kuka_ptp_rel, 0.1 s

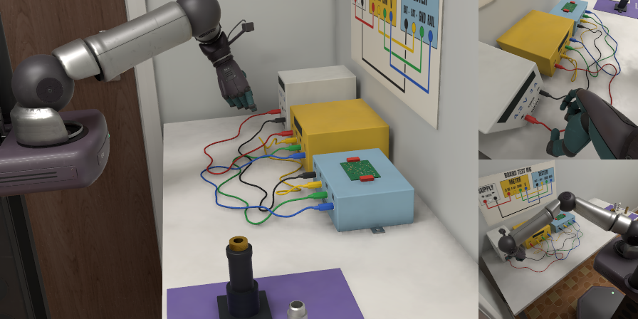R joints -23 75 66 69 90 -87 8, 510 446 82, 42 40 -82, 7 -91 -40, 24, tips 17 20 106, 17 74 107, 6 43 74, -10 40 66, -21 39 60. Torso joints 685. Base. Camera 343 -1234 608, 6 92 -38, 99 -10 -7

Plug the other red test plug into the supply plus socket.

PTP_REL {A1 2.40, A2 -2.30, A3 0.12, A4 5.83, A5 -1.20, A6 0.83, A7 0.66}
GRIP(24.9)
